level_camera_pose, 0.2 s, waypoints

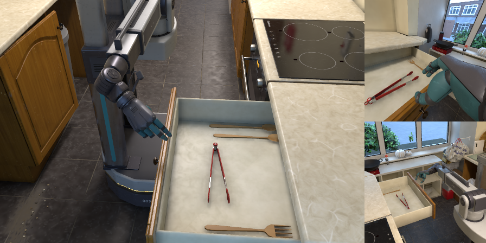R -63 694 809, 57 82 8, 39 -19 -90, 53, tips 15 13 122, 23 81 123, 6 81 123, -8 31 79, -18 33 70. Camera 893, 0 63 78, 100 0 0
R484673452557582508539481410053t500500500i500500500m500500500r500500500l500500500

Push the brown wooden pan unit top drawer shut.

R474680454566575501519485403042t500505499i501498500m500497499r500500499l500499500
